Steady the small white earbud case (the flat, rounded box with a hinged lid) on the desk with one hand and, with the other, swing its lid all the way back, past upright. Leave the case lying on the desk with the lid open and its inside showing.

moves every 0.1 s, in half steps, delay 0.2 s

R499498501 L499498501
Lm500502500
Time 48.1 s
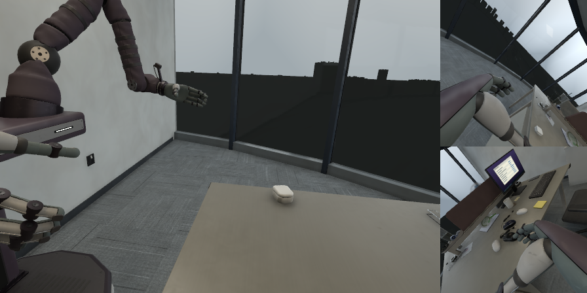C517 R451536324583541538531523408114t515476637i521609641m504609641r487610636l472611618e316500287 L471527507554520418418490444114t515524637i521391641m504391641r487390636l472389618e387432519

Li498500500m500520499r500512501l500503502
Li496500500m500552482r501549491l498528508
Li495500500m502564459r502570464l501567494
Li496500500m503546445r503556438l505573459
Lr502525453l506540441
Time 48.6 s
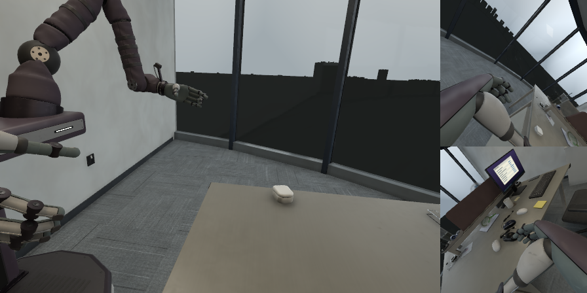C517 R451536324583541538531523408114t515476637i521609641m504609641r487610636l472611618e316500287 L471526507554520418418490444097t515525637i518391641m504434629r488428631l471411625e387432519

Lr502504475l504509459
Lm500500496r501500492l502498483
Rt500501500i500499500m500499500r500499500l500499500 Lt500499500i500501500m500500498l501500494
R503500503497498500500t500511502i500488500m500488500r500488500l501490503 L502500496t500489502i500512500r500500498
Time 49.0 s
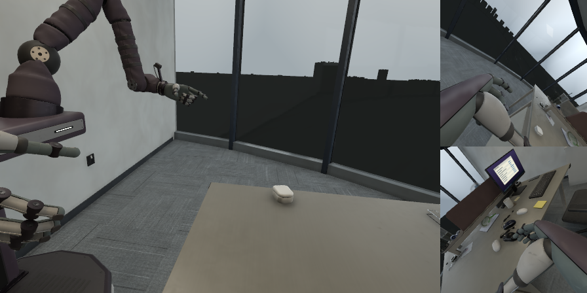C517 R451536324583541538531523408114t515476637i521609641m504609641r487610636l472611618e316500287 L471527507554520418418490444082t515525637i515391641m507465581r491468573l477469567e387432519

R508500509494496500500 L509502489503502500500t500486502i500512500
R523500522487490498500t500509502i500499500m500499500r500495500l500497501 L524504473506504500500t500485502i500512500
R538502535482484498500t500515503i500495501m500499500r500498500l500498500 L541506456510506502500i500512500
R556504552475478496500t500501500i500497500m500497500 L559510440513506505500i500512500
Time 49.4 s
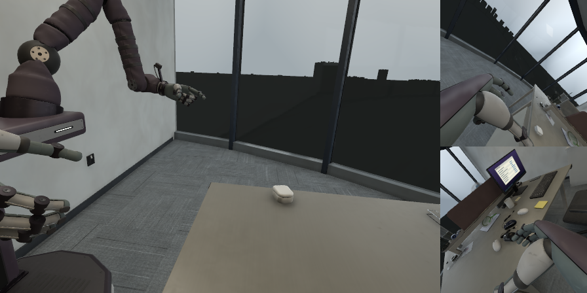C517 R451536325582542538532521408098t515486639i521598641m504599641r487599636l473602621e317500287 L472527506553521418418491444065t515514639i515402641m507465580r491468570l478469563e387432518

R568504562468472497500t500496499e594502489 L574514426515508505500i500505500
R577504571463470496500e609498494 L582518418518510505500t500496498i500503500
R579506577461468496500e613492496 L584520414520510506500t500499500i500506500l500499499
R581508578459468494500e616486502 L585522413520510506500t500489501i501517498m500500497r500499497l500499497
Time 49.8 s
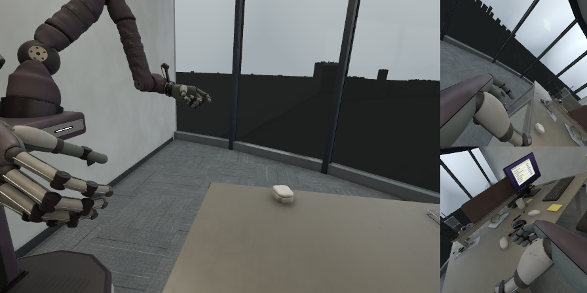C517 R460537333578546542543508410093t515488640i521596641m504597641r488598636l473600621e327500285 L481529497550527418416493447052t515506640i515414641m507465580r491468570l478469563e391433516

R581508578459466494500e613486507 L584522414520510506500t500496500i500504500m499500500r499500500l500500499
R579506577461466496500e611484514 L584524414520510506500t500485500i500508499m500500498r500500498l500500498e538512476
R581508575461468496500 L584526414520510506500t500502499i500490501m500500502r500500502l500500502e561524457
R579508577461468496500 L584528414518510505500
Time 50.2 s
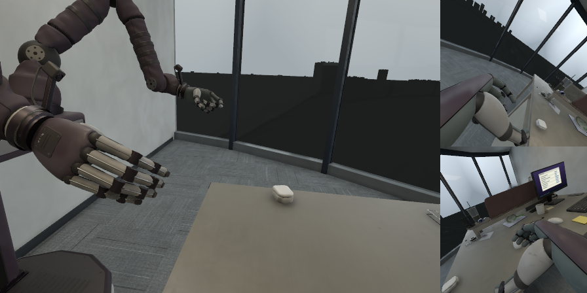C517 R473539345571554544559487420095t515487640i521596641m504597641r488598636l473600621e345498285 L495533483543538418413495452038t515498640i515424640m506465579r491468569l478468561e399435511

R579510577461468496500 L584530414520510504500
R579512577461466496500 L583534413520510504500
R581512578461466496500e602478542 L581536414521510505500
R581514578461466496500e604476551 L580538415520510506500
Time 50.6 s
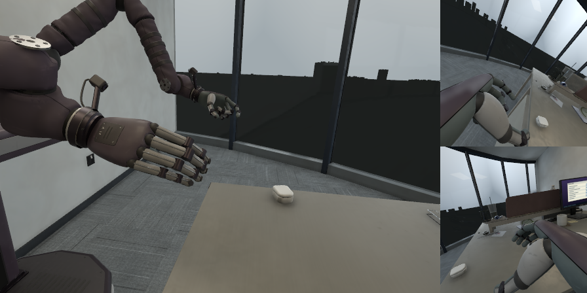C517 R486541358564562544572470437095t515487640i521596641m504597641r488598636l473600621e363495289 L509539469537547420410497456044t515500640i515416641m506465580r491467570l478468563e409439504

R579516577461468496500e600478555 L581542417520510506500
R578518578459468494500 L579546418518510505500
R578518578459468494500 L579548418518510505500
R578520578459468494500 L577552418520510504500
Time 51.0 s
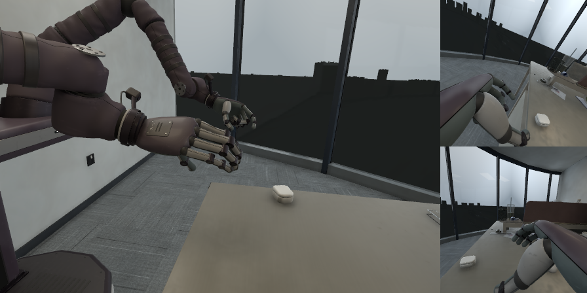C517 R499545370558571541581457460095t515487640i521596641m504597641r488598636l473600621e379491296 L522546456531557424408498462044t515500640i515416641m506465580r491467570l478468563e418446495

R576522576461468496500 L577556421521510505500
R572522572463468496500 L569558428520510504500
R565522568466470496500e575484581 L562556434518508505500
R553520554472476496500e558490569 L547546448514506503500
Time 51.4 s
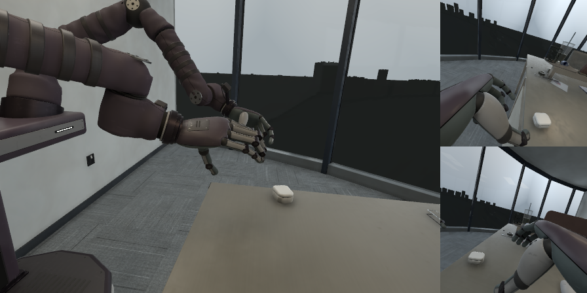C517 R513549383552578534585448488095t515487640i521597641m504597641r488598636l473600621e398484311 L536557442523567429405500468044t515500640i515416641m506465580r491467570l478468563e430459482

R537516540479484498500 L534534463510504502500
R522510523487490498500 L521520478506502500500
L509508492503502500500
L503502497
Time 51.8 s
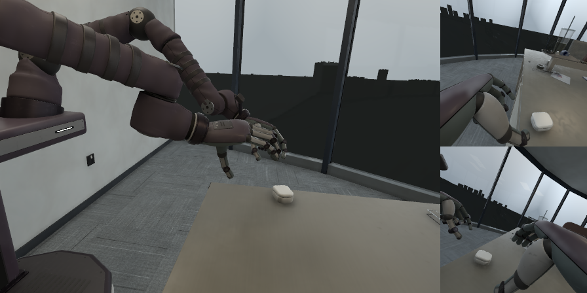C517 R520553390550582529585447504095t515487640i521597641m504597641r488598636l473600621e405483319 L542563435520571433404500471044t515500640i515416641m506465580r491467570l478468563e434466476

hold
hold
hold
hold
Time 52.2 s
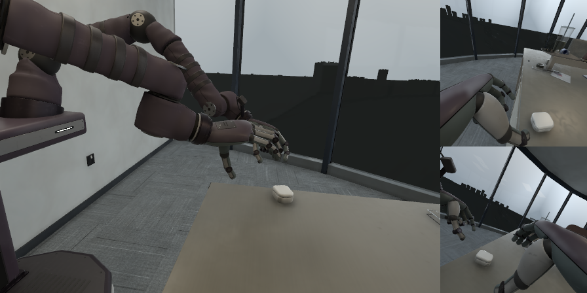C517 R521553391550582528584447507095t515487640i521597641m504597641r488598636l473600621e406482321 L543564435519572433404500472044t515500640i515416641m506465580r491467570l478468563e434468476

hold
R497496500 L496496498
L496494498
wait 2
R497498500
hold
